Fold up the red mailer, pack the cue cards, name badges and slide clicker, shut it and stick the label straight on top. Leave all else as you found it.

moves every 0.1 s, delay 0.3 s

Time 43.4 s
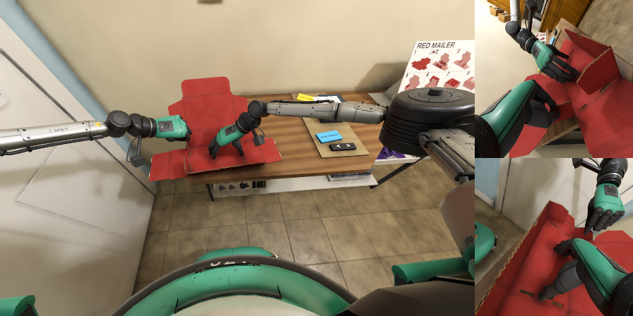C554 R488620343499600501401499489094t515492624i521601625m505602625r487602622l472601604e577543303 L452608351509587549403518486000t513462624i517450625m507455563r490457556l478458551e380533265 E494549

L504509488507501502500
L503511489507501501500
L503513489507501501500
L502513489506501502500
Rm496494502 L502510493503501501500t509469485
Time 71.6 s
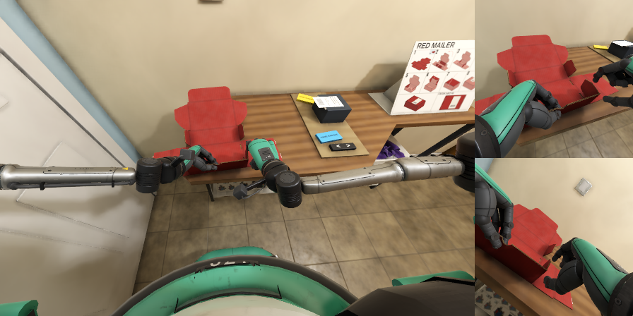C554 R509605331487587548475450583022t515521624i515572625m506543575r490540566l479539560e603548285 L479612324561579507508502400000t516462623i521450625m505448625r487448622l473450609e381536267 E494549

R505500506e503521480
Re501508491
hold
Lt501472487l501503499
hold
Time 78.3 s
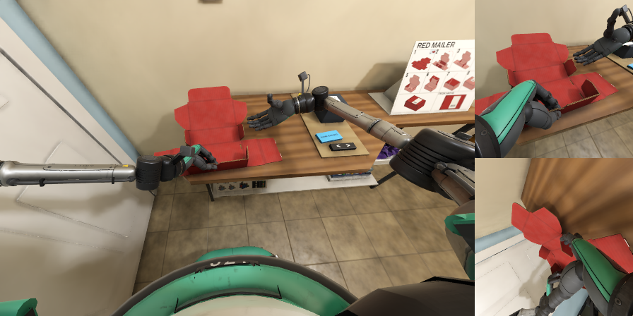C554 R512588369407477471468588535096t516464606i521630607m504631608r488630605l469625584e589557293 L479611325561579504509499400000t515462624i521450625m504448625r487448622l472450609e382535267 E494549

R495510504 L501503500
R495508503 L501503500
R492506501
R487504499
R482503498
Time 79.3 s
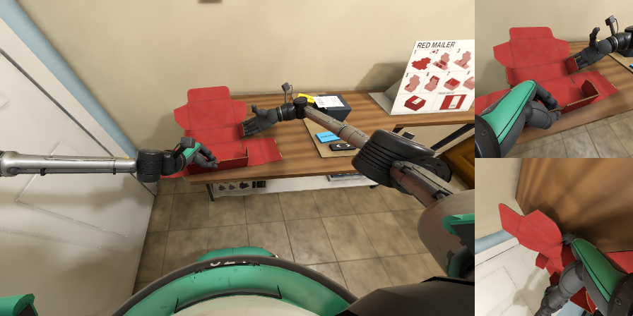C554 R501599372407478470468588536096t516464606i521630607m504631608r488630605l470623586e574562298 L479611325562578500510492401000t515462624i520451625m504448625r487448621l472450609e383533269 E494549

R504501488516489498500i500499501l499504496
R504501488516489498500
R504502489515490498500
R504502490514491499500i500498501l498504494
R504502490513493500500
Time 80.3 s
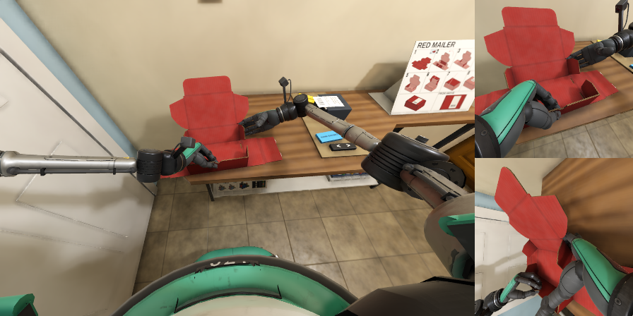C554 R503601359421506439455563563096t516464606i521630606m504631608r488630605l469626581e579562295 L479611325562578500510492401000t515462624i520451625m504448625r487448621l472451609e383532269 E494549

R502504489515496497500l501497505e516500491
R502504488515496497500l501498504e517499490
R501503489516496497500i500497502l500501500
R501505489515496497500l501499502
R499505490513500496500i500497503
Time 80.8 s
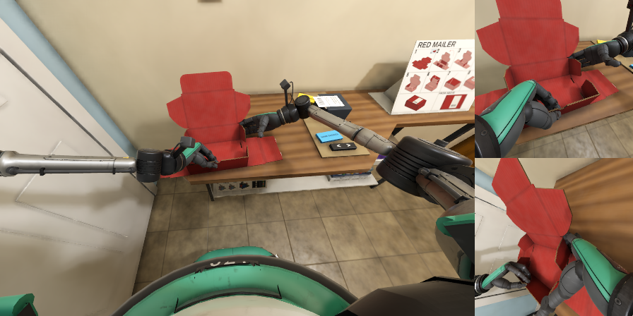C554 R505604354428525436451547573096t516464606i521631606m504631608r488630605l469627581e585562292 L479611325562578500510492401000t515463624i521451625m504448625r487448622l472451609e383532269 E494549

R496504491510507496500i500497503
R493503492507512496500i500496503
R492503492506514496500
R492503493506514496500
R492503493506514496500i499496503
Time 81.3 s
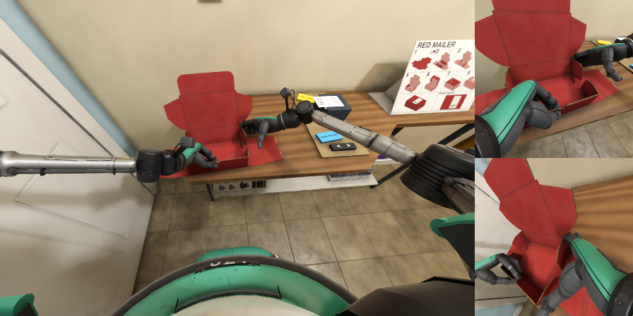C554 R505606350429543444455533583096t516464606i521631606m504631608r488630605l469625583e594561286 L479611325562578500510492401000t515462624i521451625m504448625r487448622l472451608e383532269 E494549

R492503493506514496500
R492503493506513497500
R493504494507511498500e505489500
R495508495511506501500 Li498518491m500501500r500502500
R498510496514502503500
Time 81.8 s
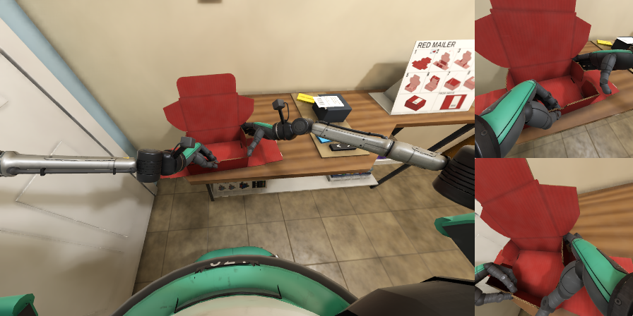C554 R500608347422554469479525595096t516464606i521630607m504631608r488630605l469625583e602556282 L479611325563578500510492401000t515462624i521451625m504448625r487448622l472451608e383532269 E494549

R499508497509500502500i500497502
Rt497501501
Li498517491r501503499
Rt494501501
R499506500t495505504i501499501m500496503r500496504l501496504
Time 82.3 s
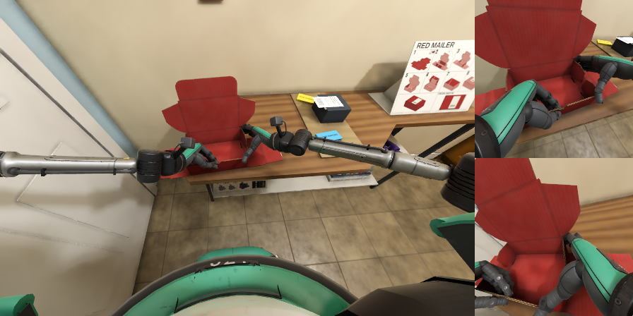C554 R499611346419557487489508599096t520463605i520630607m504631608r488630605l469625583e604557279 L479612325562578500510492401000t515463624i522451625m504448625r487448622l472451608e383533270 E494549

R499507499t495505505i501500500m500495504r500495504l501496505 Li499518490
R499508499m500495504
R499509500t495504504i500498502m500500499r500496503l501498503
R499510500t494505503i500495504m500499500
Rt493506504i500493505m500498501l501498502
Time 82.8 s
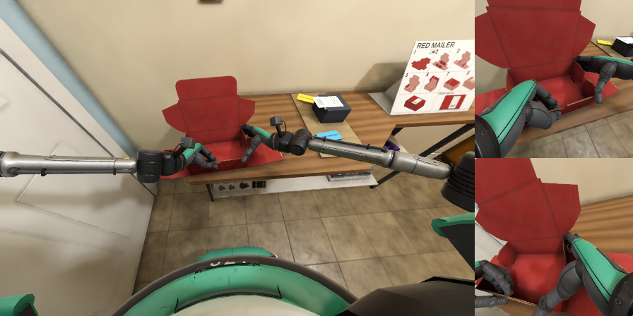C554 R498611346419557486489508599096t521464607i521631606m504627611r488627608l470622587e604556279 L479612325562578500510492401000t515463624i520451624m504448625r487449622l472451608e383533270 E494549

Rr499499501
hold
hold
R499508499
R499508497
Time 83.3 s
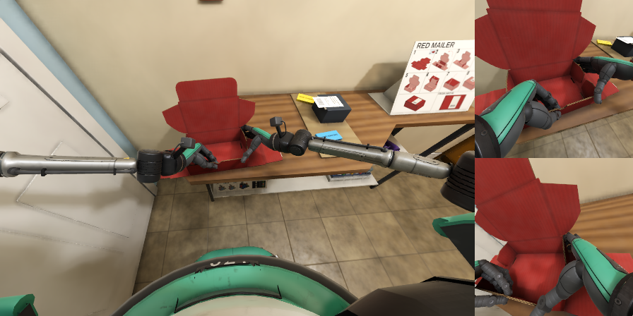C554 R499611346419557486489509599096t523464607i521630607m504626612r488623611l471619590e604556280 L479612325562578500510492401000t515463624i520451624m504448625r487449622l472451608e383533270 E494549

R499508496
R499508496t492507504
Rt492507504
Rt492507505m500497501 Lt501472487i499517491l503503499
Rt492508505i500494504m500496501r501498501l500499501
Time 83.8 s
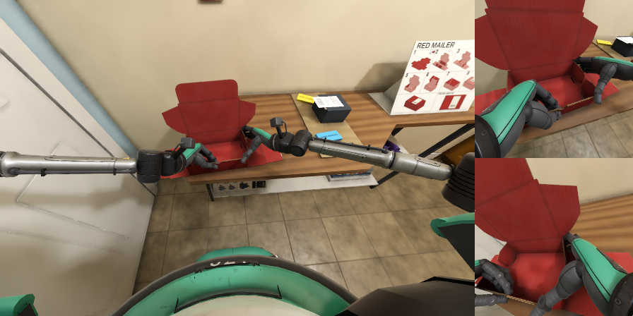C554 R499611345419557486489509599096t523465608i521629607m504627612r487623611l471619590e604556279 L479612325562578500510492401000t515463624i520451624m504448625r487449622l472451608e383533270 E494549

Rt492509506m500496502
Rt492510506i500493505m500495502
Rt492510506r500498501
Rt492511506i500493504m500495502r500498502l500499501
Rt492512506i500493504m500494502
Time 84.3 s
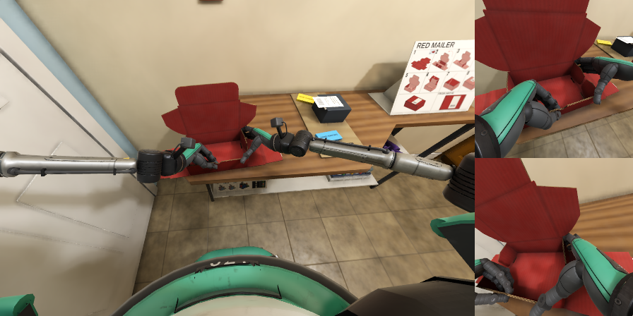C554 R499611345419557486489509599096t524468611i521627609m504626612r487623611l471618591e605556279 L479612325562578500510492401000t515463624i520451624m504448625r487449622l472451609e383533270 E494549

Rt492513506i500493504
Rt492512506m500495502r500498501
Rt492509505i501496503 Lt501477490i499516492l501503499
Rt492507504m500496502 Lt500490497i500507497r500501499l501501500
Rt491505503i501497502 Lt500501500i499500500m500499500r500499500l500499500
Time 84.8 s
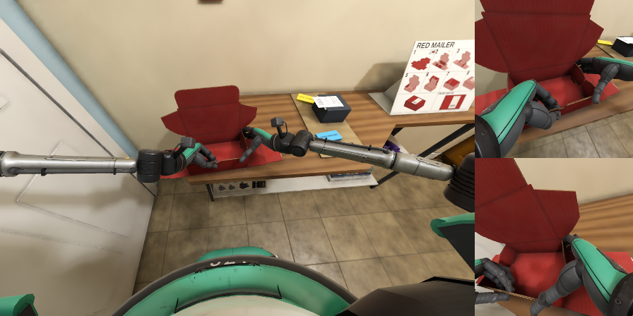C554 R499611345419557486489509599096t524472613i520623611m504624613r487622612l471617592e605556279 L479612326562578500510492401000t515462624i520451624m504448625r487449622l472451609e383533270 E494549

Rt491503501i501498501m500497501 Li499499500
Rt491501500i500499501m499498501 Lt500501500i500498500m500497500r500498500
Rt491500499i500501500m499499500 Lt500501500i500497500m500497500r500497500l500497500
Rt490498498 Lt500504499i500494500m500494500r500494500l500495500
Rt491497497 Lt500510499i500487500m500488500r500487500l498484501
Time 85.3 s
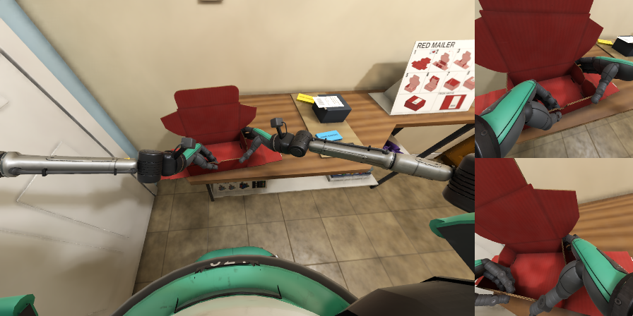C554 R499611345419557486489509599096t525472614i521624611m505624613r487622613l471617592e605557278 L479612325562578500510491401002t515465624i520449625m504447625r487448622l472450609e383533270 E494549

Rm500499501r501500500 Lt500512500i500487501m500488501r501490500l499484500
Rr501499501 Lt500507501i501490501r500492500l500488500
Rt492507505i501497502m500497501 Lt500500501r500495500l501493500
Rt493511507i500495503m500496502r500498501 Lm500499500l501497500
hold
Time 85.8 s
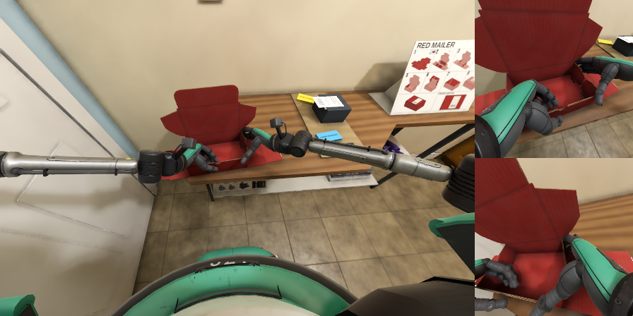C554 R499611345419557486489509599096t523465608i520626610m504626613r487622612l471617592e605557278 L479612325562578500511491401025t515476624i520436625m504434625r488436622l471435609e383533270 E494549

Rt492510506m499496502r500498501l500499501 L499497500
Rt492507504r500498501 L499494500
Rt492505503 L498492500
Rt491502501i501499501m499498501 L498492500
Rt491501501 L499492500
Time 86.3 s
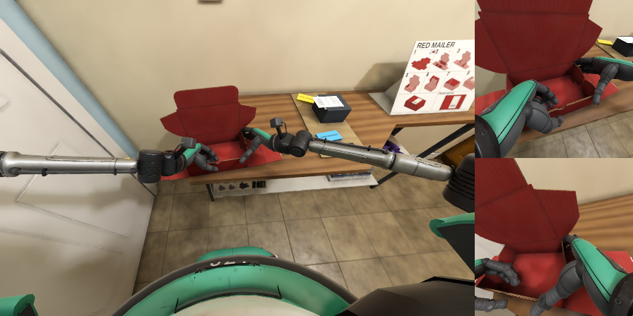C554 R499611345419557486488509599096t524470612i520624611m505625614r487621613l471617592e605557279 L479611325562578500510491401026t515474624i521433626m504433626r487432622l473430609e383533270 E494549

Rt491501500 L499492500
Rt491501500i500499500 L496486499e496488495
Rm500498500 L493478498e492485489
L491473496e488488482
L490473496e488492480
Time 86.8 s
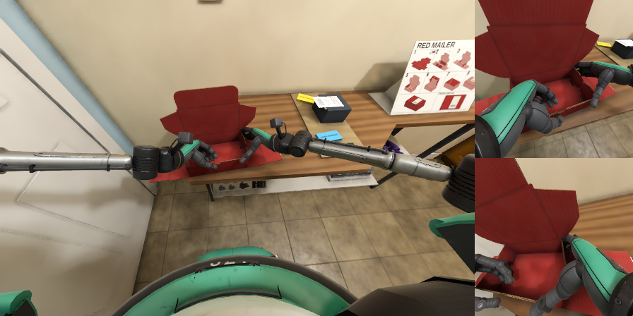C554 R499611345419557486489509599096t524468611i521625611m504625614r487621613l471616593e605557278 L479607325562578500511491401026t515474624i521433626m504433626r487432622l473430609e382530268 E494549

Rt492505503i500498502m499497501 L493482497
Rt492507504i500497502 L498493499
hold
Rt492506503
Rt492505503i500498501
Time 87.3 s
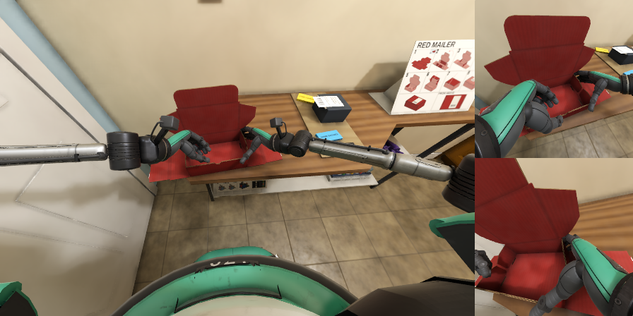C554 R499611345419557486488509599096t524467610i521626610m505625613r487621613l471616593e605557279 L475595323562578500511492401026t515474624i521433626m504433626r487432622l473430609e378525261 E494549

hold
L499500501
hold
Rt491503501i500499501 L499500501
Rm499498501
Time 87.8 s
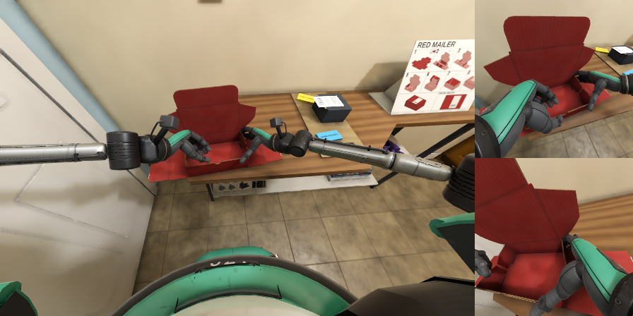C554 R498611345419557486488509599096t524468611i521625611m505625613r487621613l471616593e605557278 L475595323562578500510491401026t515474624i521433626m504433626r487432622l473430609e378524261 E494549

Rt491503501
Rt492505503
Rt492507504i500497502m500497501
Le497513495
Le494521491
L498501500e495523490
Rt492505503i500498501 Le496520491
L499501501e497521491
L499501501e498521491
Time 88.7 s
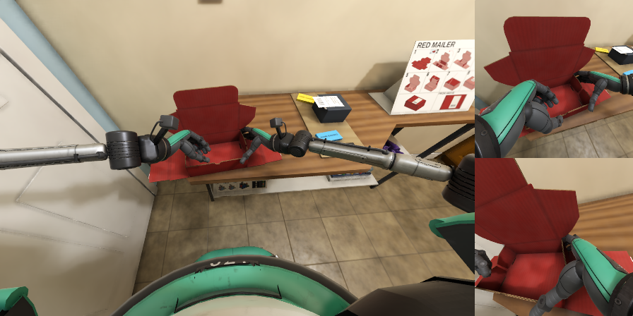C554 R498611345419557486488509599096t524467610i521625611m505625613r487621613l471616593e605557278 L475595323562578500510491401026t515474624i521433626m504433626r487432622l473430609e376529259 E494549

Le499521491
L499500500e500519492
L499501500500500500500e500518492
Le501519492
Ri500499501m499498501 Le502520492
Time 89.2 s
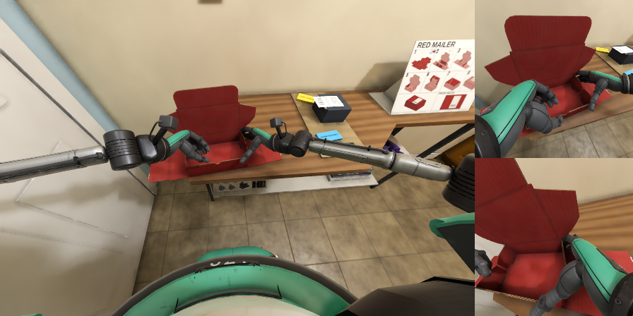C554 R498611345419557486488509599096t524467611i521625611m505625613r487621613l471616593e605557278 L475595323562578500510491401026t515474624i521433626m504433626r487432622l473430609e375540255 E494549

Le503521492
Le504521492
Rt491504502 L500501500500500501500e505521492
Le506522491
Rt492503502 Le507524490
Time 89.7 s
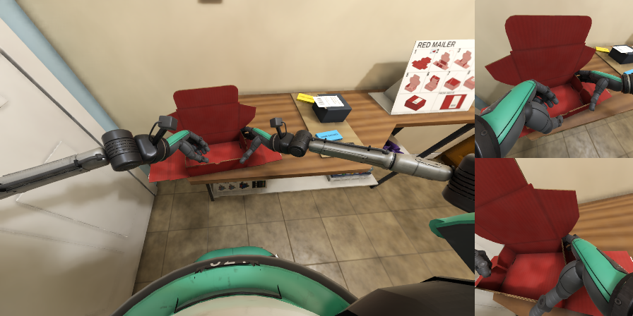C554 R498611344419557485488509599096t524467611i521625611m505625613r487621613l471616593e605557278 L474595323562578500510491401026t515474624i521433626m504433626r487432622l473430609e376550250 E494549

Le509526490
L500501500e511527490
Rt491502501i501499501 Le513528489
Rt491501500 L498501500501501500500t500502500i500498500m500498500r500498500l500498500e513525487
L487500500507503502500t500508500i500492500m500492500r500493500l500492500e500507480
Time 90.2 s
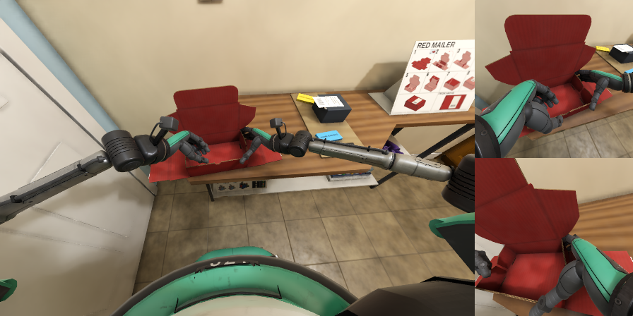C554 R498611345419557486488509599096t524468611i520625611m505625613r487621613l471616593e605557279 L474595323562578500510492401026t515474624i521433626m504433626r487432622l473430609e379562246 E494549

Ri500499500 L475499501514504504500t500513500i500487500m500487500r500489500l500490500
Rt491502501m499499501 L468498501517505504500m500490500r500490500l500491500
L467498501518506504500l500494500
Rt492504502i500498501m499498501 L467498501518506504500
Ri500498502 L467499501518506505500
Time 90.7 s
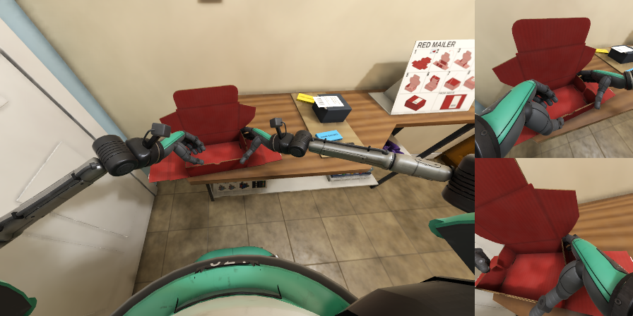C554 R498611344419557486488509599096t524466610i521626611m505625613r487621613l471616593e605557278 L469595324560580506507502400040t515480625i521426626m504425626r487425622l473423609e380568237 E494549

L468499501518506505500
Rt492506504i500498502m500497501 L469499501518506504500
L470499501518506503500
Rt492505503 L469501500517507504500
Ri500498501 L469506495517507504500
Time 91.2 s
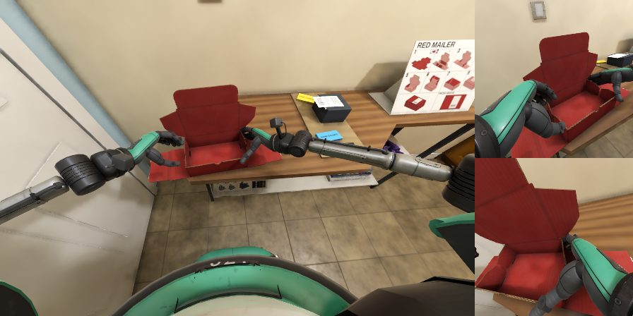C554 R498611345419557486488509599096t524466609i521626610m504626614r487621613l471616593e605557278 L451594325555579527496534406052t515487624i521420626m504420626r487420622l473418609e371549225 E494549

Rt491502501 L470510490517508503500
Rm499498500 L471517483516510502500
Rt491502501i500499500 L473523477515511501500
L475527474515512501500
L476527473515512501500
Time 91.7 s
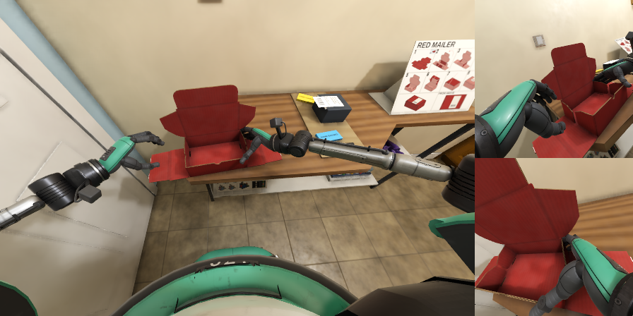C554 R498611345419557486489509599096t524467610i521626611m505625614r487621613l471616593e605557278 L435596324554571544482561423052t515487624i521420626m504420626r487420622l473418609e372549213 E494549

Rt491503501i500499501 L476527473514512501500
Rt492505503i500498502 L476527473514513501500
Ri500497502m499497501 L476527473514513502500
Rt492507504 L477525476513512502500
L486516485508508501500
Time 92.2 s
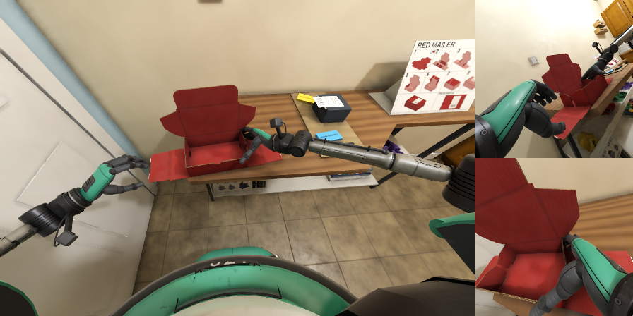C554 R498611345419557485488509599096t524467610i521626610m505625613r487621613l471616593e605557278 L422608311562560551467579448052t515487624i521420626m504420626r487420622l473418609e377557206 E494549

Rt491504502 L495506495503503500500
Ri500499501
Ri500498501
hold
hold
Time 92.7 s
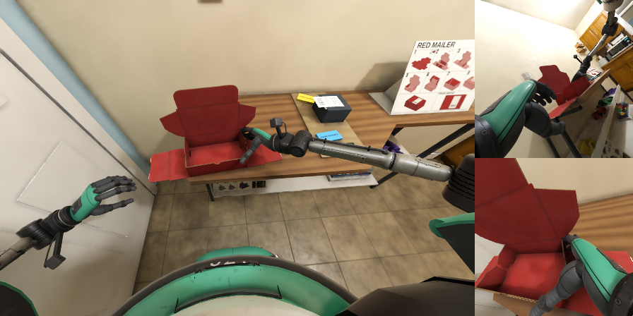C554 R499611345419557486488509599096t524467610i521625611m504625613r487621613l471616593e605557278 L414618301569552550458586469052t515487624i521420626m504420626r487420622l473418609e380564208 E494549

L501499501
L501499502
hold
hold
hold
L500513496500499500500
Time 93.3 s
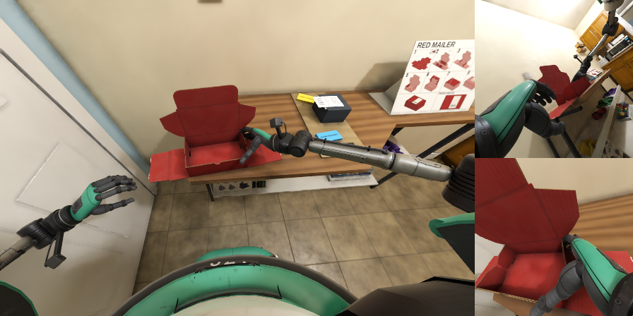C554 R498611345419557486488509599096t524467611i521625611m504625613r487621613l471616593e605557278 L414618301569552550458586469052t515487624i521420626m504420626r487420622l473418609e380564208 E494549

L501526492500498500500
L502532490500498500500
L501531491500498500500
L500530494
L500527500500499500500
L504516512
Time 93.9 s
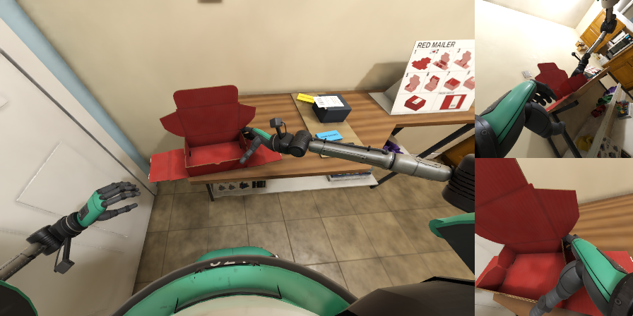C554 R498611345419557486488509599096t524467611i521625611m504625613r487621613l471616593e605557278 L414624299568552552459586469052t515487624i521420626m504420626r487420622l473418609e383569208 E494549

L508505524
L510499531
L510499532
L509499531
L509498529
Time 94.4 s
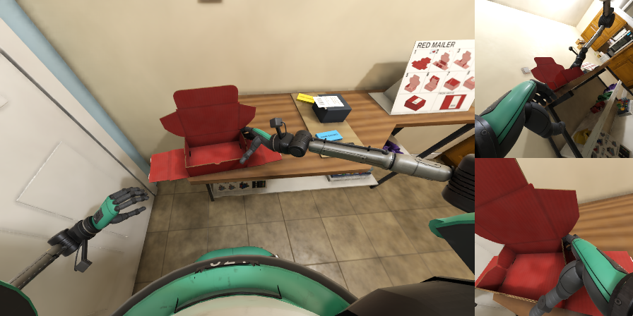C554 R498611345419557486488509599096t524467611i521625611m504625613r487621613l471616593e605557278 L416636302568551553460586469052t515487624i521420626m504420626r487420622l473418609e388577214 E494549

L506491518
L503484507
L502477502502500498500
L503473503504500495500
L506472505505500493500m499499500
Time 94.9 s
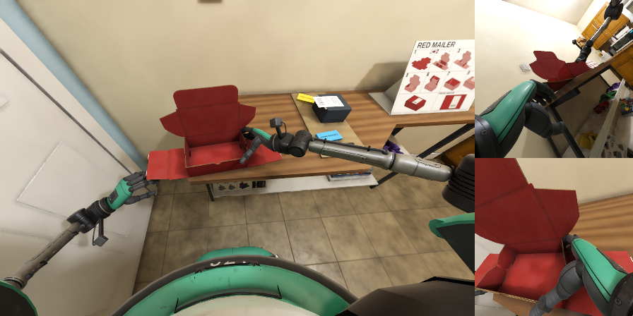C554 R498611344419557486488509599096t524467610i520625611m504625613r487621613l471616593e605557278 L421635316568551553460586469052t515487624i521420626m504420626r487420622l473418609e390581222 E494549

Rt492505503 L510472508505500494500m499499499
L513472510503502496500m499498499
L514474510501505498500
L509483507m500498500
Rt491503501i500499501
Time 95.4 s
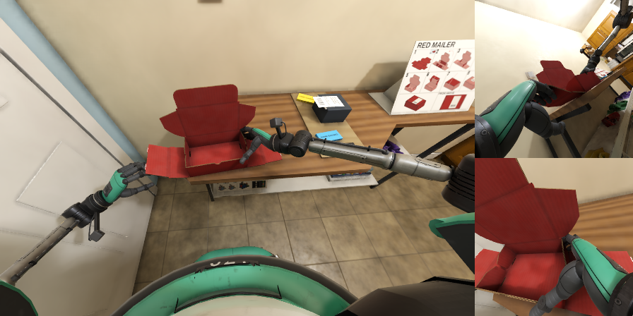C554 R498611345419557486488509599096t524467611i521625611m504625613r487621613l471616593e605557278 L424621318571542556467591474052t515487624i521420626m504421625r487420622l473418609e388578219 E494549

hold
Rt491503501m500498501 Lm501499501
Rt492505503i500498502
Rt492507504i500497502m499497501
Rt492508505i500496502 L505495503500503500500
Rt492507504 L514487509500509500500
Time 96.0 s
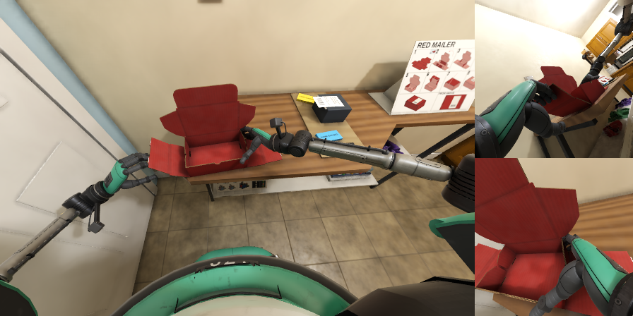C554 R498611345419557486488509599096t523466609i521626610m505625613r487621613l471616593e605557278 L428614321575541553467591476053t515487624i521420626m504419625r487420622l473418609e387577220 E494549

Rt492505503i500498501 L521481514500513500500
L525481515500515500500
L528485514500516500500m500501500
Rt491504502 L530489513500516500500i500498500
Rt491503502m500498501 L527494511500513500500
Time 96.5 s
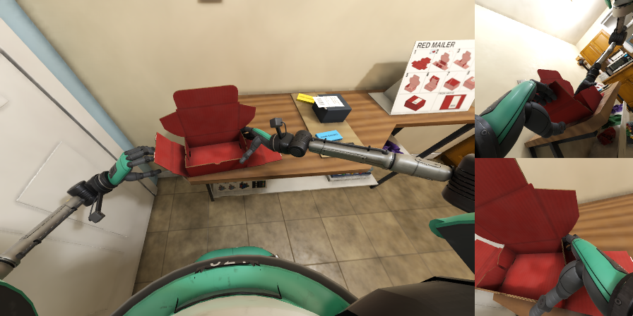C554 R498611345419557485488509599096t524468611i521624611m504625613r487621613l471616593e605557278 L434608324581540542464592481052t515487624i521421625m504419626r487420622l473418609e386577226 E494549

Ri500499501 L520498508499509500500
Rt491503501 L515500505499505500500i500498500
Rt491501500i500499501 L513501504500504500500i500498500
Ri500499501m499498501 L514502505500503502500
L517503505499502506500
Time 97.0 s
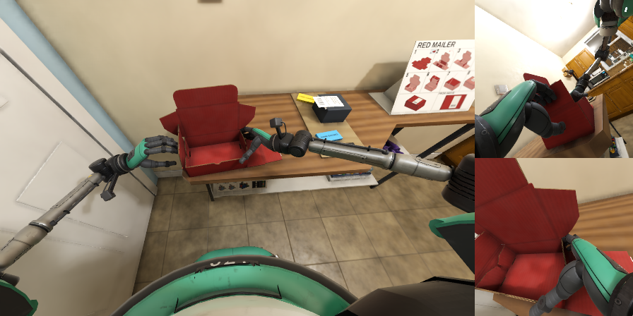C554 R498611344419557485488509599096t524469612i521625611m505625613r487621613l471616593e605557278 L448604328589540522461592490052t515487624i521420625m504420626r487420622l473418609e390579240 E494549

Rt492504502 L516503504498500510500
L511502503497500512500i500501500
L507501502497500513500m500497501
L505501502497500514500
L505501502496500514500
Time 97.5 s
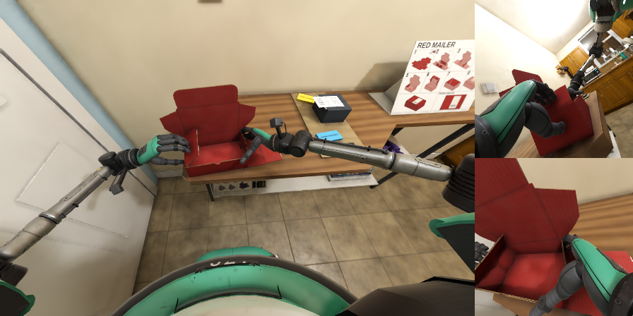C554 R498611345419557485488509599096t524466610i521626611m504625613r487621613l471616593e605557278 L455605330585549519452587490052t515487624i521419625m504421625r487420622l473418609e391579244 E494549

Rt492505503i500498501 L504500502496500514500m499499500
L503501501498500510500
L502501501499500505500
hold
Rt492505503 Lm500501501
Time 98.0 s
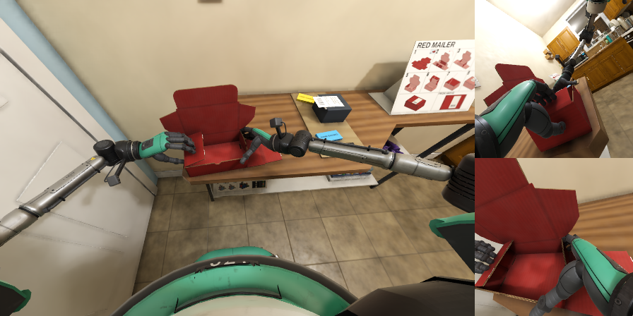C554 R498611345419557485488509599096t524466610i521626611m504625613r487621613l471616593e605557279 L457606330571569515433573486053t515487624i521420625m504419625r487420622l473418609e386572245 E494549

hold
L502501501499500504500t500495500i500505500m501500500r500505500l500505500
L504502501497500512500
L505503501496500517500t500495500i500505500r500505500l500505500
L505504502495500519500t499500500i500501500r500501500
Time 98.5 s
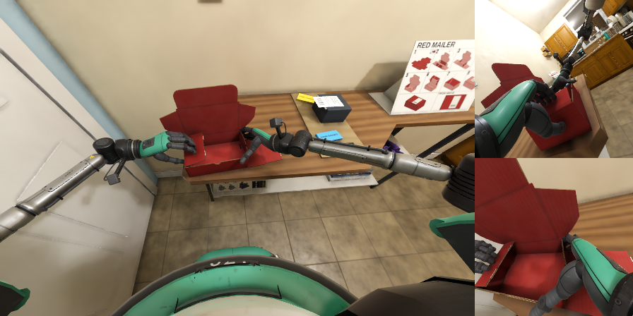C554 R498611345419557485488509599096t524466610i520626611m504625613r487621613l471616593e605557279 L457606331569571515431571485053t515487624i521420625m503419626r487420622l473418609e385571245 E494549

L505505502495500519500t500494499i500503500m500502500r500502499
L504506502496500519500
L503507501496500519500t501493499i500504500m500503500l500502500
L503508501496500518500i500504500m500503500l500503500
L503509501496500518500t500496500m500503500
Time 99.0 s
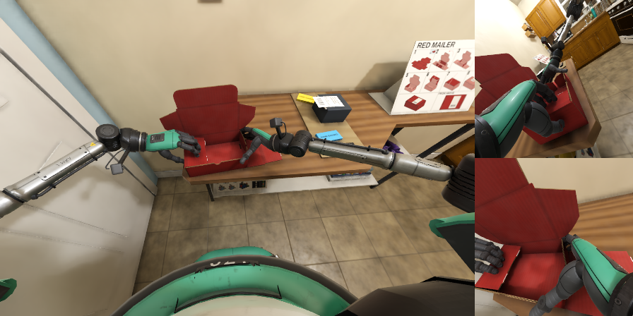C554 R498611345419557485488509599096t524466610i520626611m504625613r487621613l471616593e605557279 L458609331544589509413545481044t515481624i521425625m504419625r487425621l473423609e382564249 E494549

L503511501496500517500t500496500i500504500m500503500l500503500
L502511501496500516500t500496500i500504499
L501510501497500514500t500495499i500504499m500502499l500503500
L500509500497500511500t500495499i500504499m500502499
L499508500498500509500t500494499m500502500
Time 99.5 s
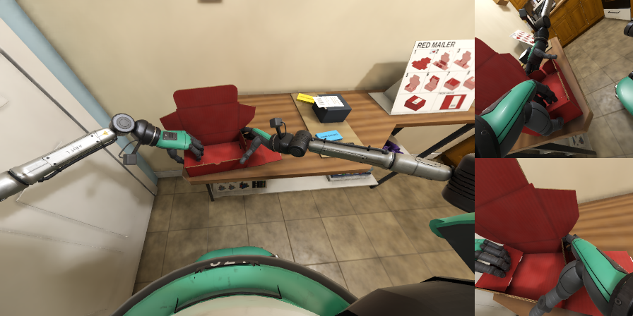C554 R498611345419557485488509599096t524466610i520626611m504625613r487621613l471616593e605557279 L458613331514599503403514479036t515477624i521428625m504424625r487426621l473427609e382559257 E494549

L499506500499500507500t500494499i500504499
L499504500499500504500t500494499m500502500l500501500
L498503500499500502500t500493499i500505500m500502500r500501500
L498502500t500493499i500505500m500503500l500502500
L498501500t500492499i500506500
